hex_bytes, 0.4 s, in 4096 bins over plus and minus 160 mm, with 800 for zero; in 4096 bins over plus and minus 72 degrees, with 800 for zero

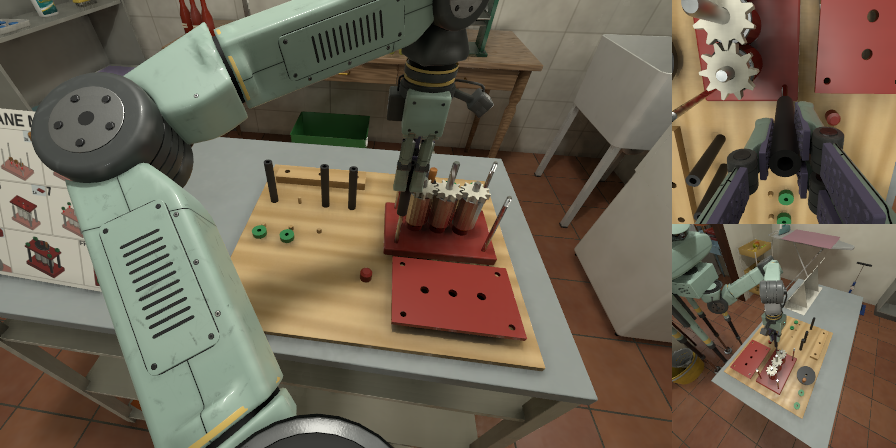R 117 304 415, 0 100 1, -13 0 -99, 15. Base. Head -10 45. Camera 493, 0 70 71, 100 0 0

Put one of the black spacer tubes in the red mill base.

802801AF9800800800EC3800800800800800
